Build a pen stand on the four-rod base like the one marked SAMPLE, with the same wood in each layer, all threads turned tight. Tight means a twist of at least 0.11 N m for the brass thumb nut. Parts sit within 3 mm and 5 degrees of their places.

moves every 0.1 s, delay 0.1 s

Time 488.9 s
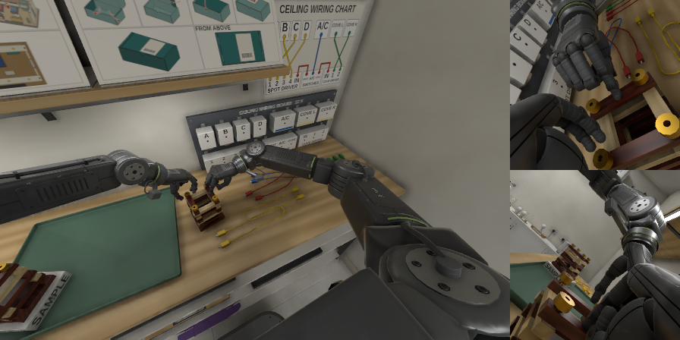C544 R461609339447580471430440461000t517537567i514542605m505537562r491533556l482532550e560578324 L442607335499600498439498421029t513482604i520440605m505440605r492466556l482467550e391538259 E475544

L501500501500477500500
L501500501500480500500
L501501501500484500500e508488504
L500501501500489500500
hold
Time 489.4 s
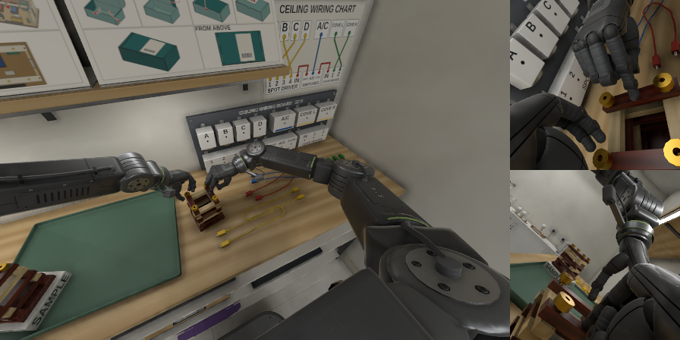C544 R461609339447580471430440461000t517537567i514542605m505537562r491533556l482532550e560578324 L442607335500600498465498406029t513482604i520440605m505440605r492466556l482467550e394530260 E475544

L500500502
hold
hold
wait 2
L500501501501500500500
hold
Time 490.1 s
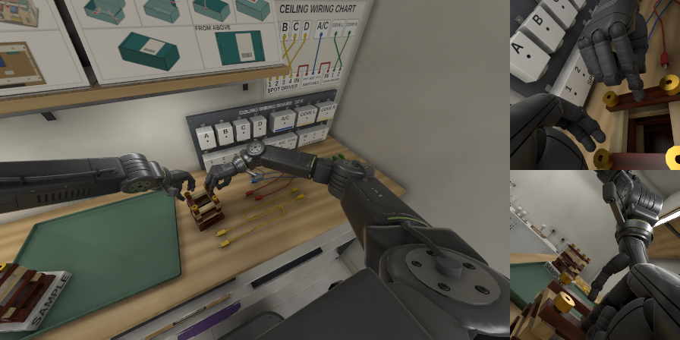C544 R461609339447580471430440461000t517537567i514542605m505537562r491533556l482532550e560578324 L442607335500600498470498405029t513482604i520440605m505440605r492466556l482467550e394529261 E475544

hold
Ri506472483
hold
hold
Lt500496500i500504500m500505500
hold
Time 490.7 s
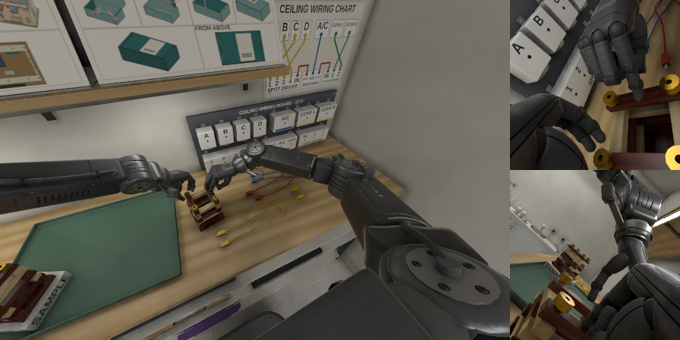C544 R461609339447580471430440461000t517537567i514542605m505537562r491533556l482532550e560578324 L442607335500600499470499404029t513482604i520440605m505440605r492466556l482467550e394529260 E475544

Li500504500m500505500
Lt500497500i500504500m500505500
Lt499497500i500504500m500505500
Lt499497500i500504500m500505500
Lt500497500i500504500m500505500
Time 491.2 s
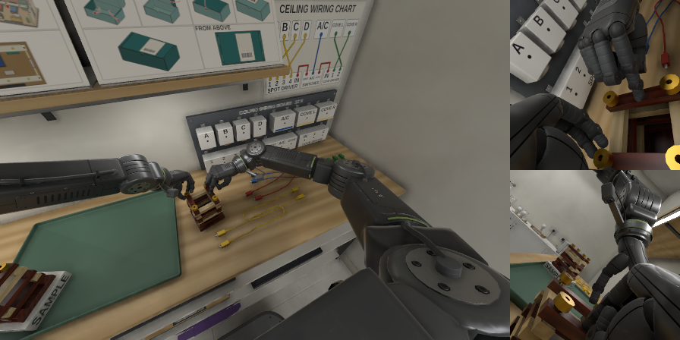C544 R461609339447580471430440461000t517537567i514542605m505537562r491533556l482532550e560578324 L442607335500600499470499404017t513476604i520447605m505448605r492466556l482467550e394529260 E475544

Lt500497500i500504500m500500499
Lt500496500i500504500m500499499
Lt500501500
Lt501489496i499505498m500508497r500500499
Lt502479492i498510496m499513495r500500497l500500498
Lt502484495i498507497m499510497l501500498
Lt502481493i498509496m499510496
